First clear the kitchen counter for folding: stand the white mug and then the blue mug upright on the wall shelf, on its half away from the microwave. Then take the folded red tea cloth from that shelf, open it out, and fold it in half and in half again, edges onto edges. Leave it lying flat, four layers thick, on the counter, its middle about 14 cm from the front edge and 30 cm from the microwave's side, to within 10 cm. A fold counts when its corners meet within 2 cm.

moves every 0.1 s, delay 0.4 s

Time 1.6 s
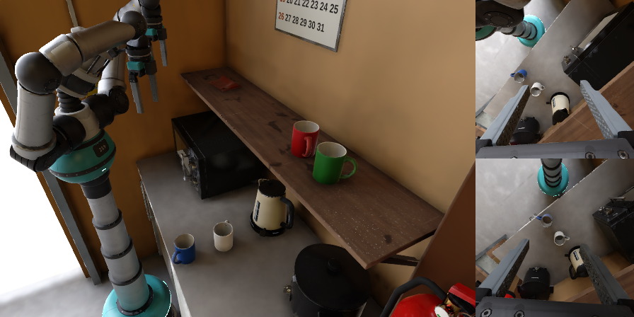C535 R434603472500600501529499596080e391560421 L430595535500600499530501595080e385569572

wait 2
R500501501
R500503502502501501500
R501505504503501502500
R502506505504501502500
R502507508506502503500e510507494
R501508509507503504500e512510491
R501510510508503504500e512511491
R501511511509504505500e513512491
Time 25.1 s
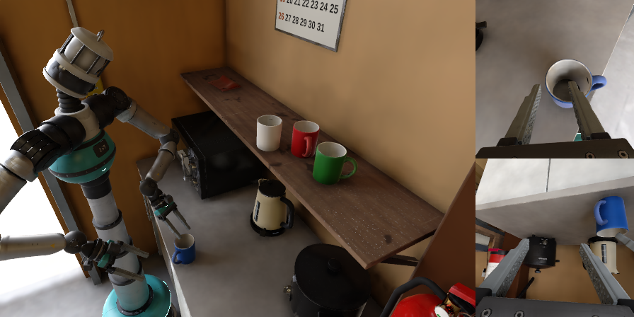C535 R425725409579562504495500600080e319661386 L452741461557574465449500414043e428677545

L508510495
L504506498
L501502499
hold
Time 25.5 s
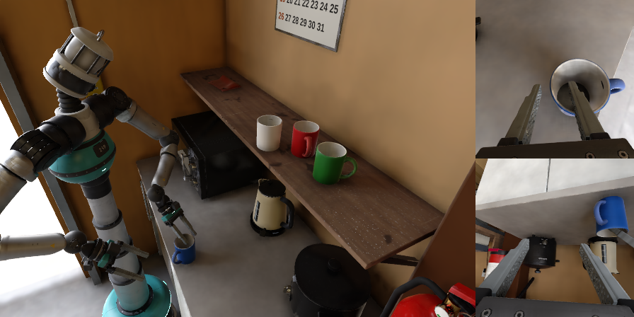C535 R425725409579562504495500600080e319661386 L457748459557574465448500415043e428677543

L500500500501500500460
L500500500500500500460
L500500500500500500460
L500500501500500500467
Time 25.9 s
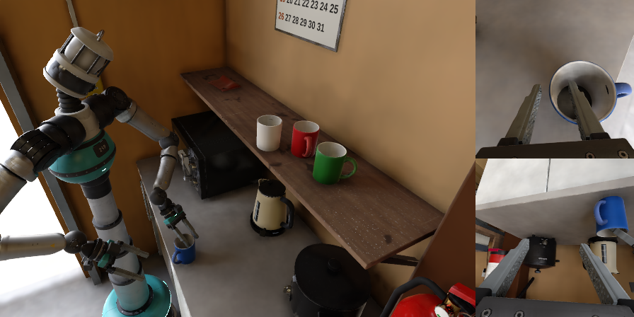C535 R425725409579562504495500600080e319661386 L459750458557574465448500415043e428678541

hold
hold
hold
hold
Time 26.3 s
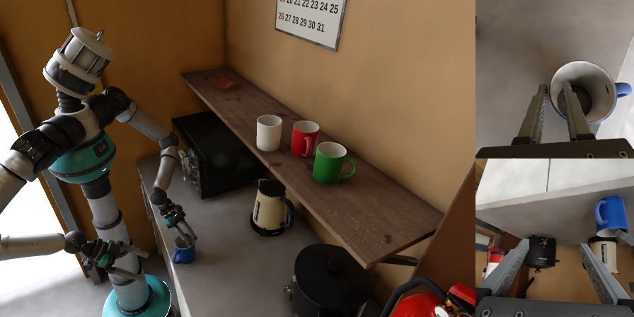C535 R425725409579562504495500600080e319661386 L459750458557574465448500415020e428678541

hold
hold
L501493501
L501483501
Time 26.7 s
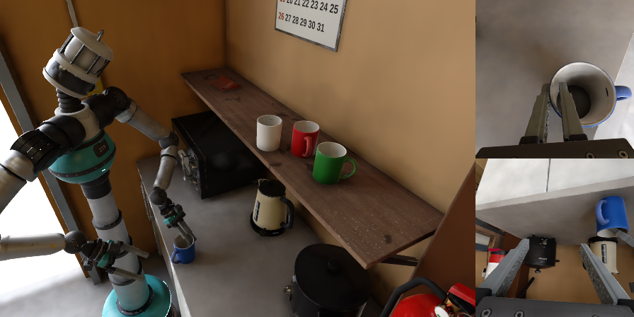C535 R425725409579562504495500600080e319661386 L459750458557574464448499415014e428678541

L502469497
L503460498499499500500
L507455498499498500500
L511453499499497500500
L516452499499496500500
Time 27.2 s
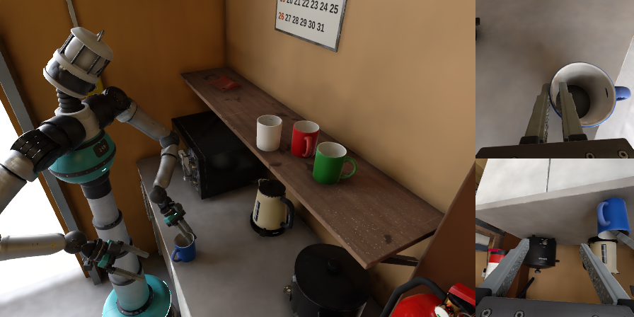C535 R425725409579562504495500600080e319661386 L459747459557575466448500415013e429677542

L520451499500496500500
L522450499500495500500
L523450499499495500500
L523451499499495499500
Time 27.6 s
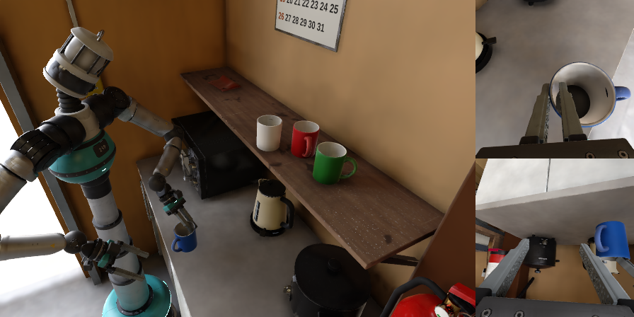C535 R425725409579561504495500600080e319661386 L462729459558575467450500414013e434671544

L523451499499495499500
L520450500499495500500
L518449502499494500500
L515448505499494500500
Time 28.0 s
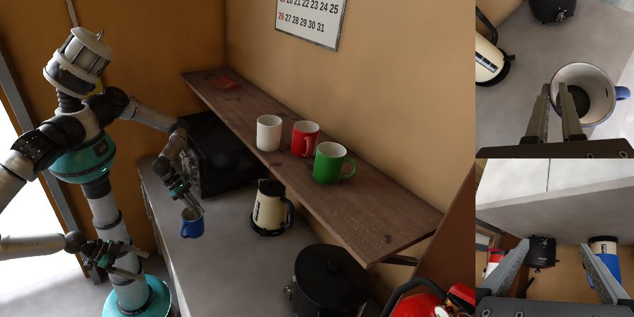C535 R425725409579562504495500600080e319661386 L472705458560575471456500410013e443660543

L511447507500494500500
L506447510500495500500
L502447513499495500500
L497448516499495500500e508465505
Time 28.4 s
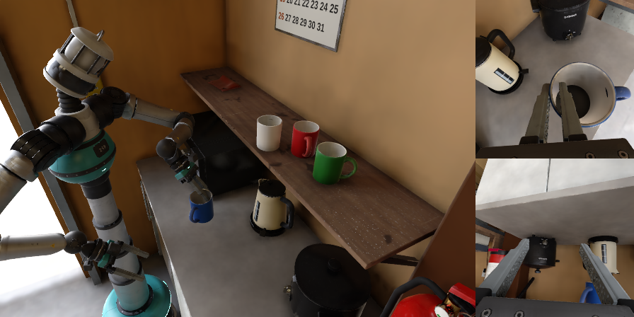C535 R425725409579562504495500600080e319661386 L479686459562574475462500407013e448653540

L493449518499495499500e506453508
L489451520500495499500e503446513
L485453522500495500500e497446515
L483454523499495501500e492449517
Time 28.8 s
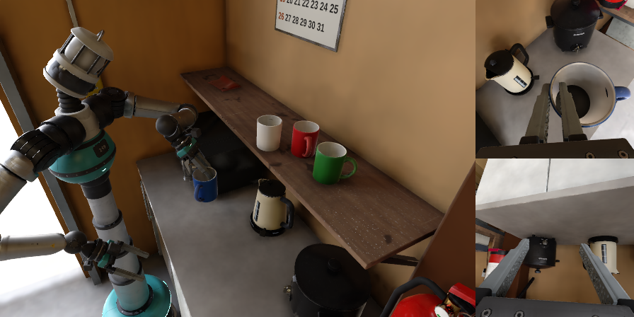C535 R425725409579562504495500600080e319661386 L482663463563575480469500405013e452642538

L483453524499495500500e487450519
L487455527500495500500e481452523
L495457529500495500500e476458527
L511464531499496500500e475473530
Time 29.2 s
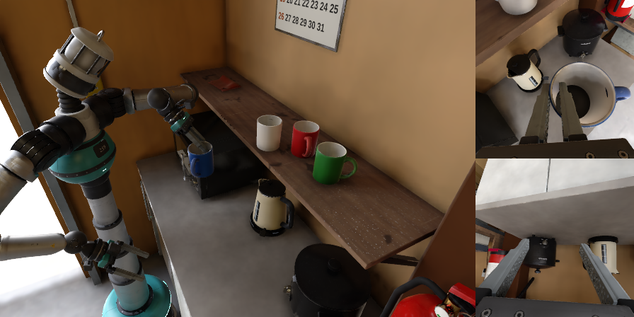C535 R425725409579562504495500600080e319661386 L477642472565574485476501403013e453620543

L527474532499497500500e481492528
L540486530e489506522
L547496527e494512517
L549501525
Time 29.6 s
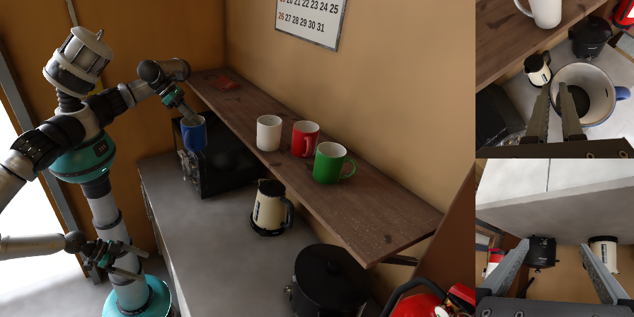C535 R425725409579561504495500600080e319661387 L473621485566575490484501401013e443597556

L549501524500500499500
L548501524
L548502523500500499500
L546504522
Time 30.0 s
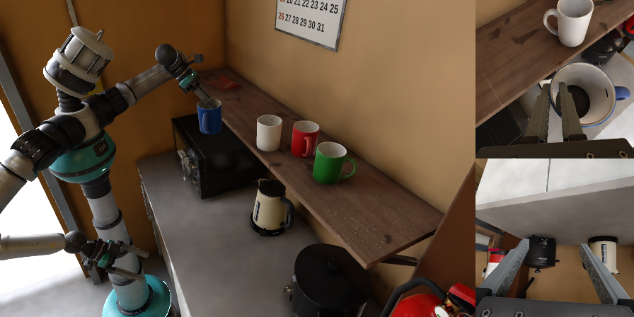C535 R425725409579562504495500600080e319660387 L490617497565575491486500401013e440601564

L541505519
L528511512
L514515505
L504514501
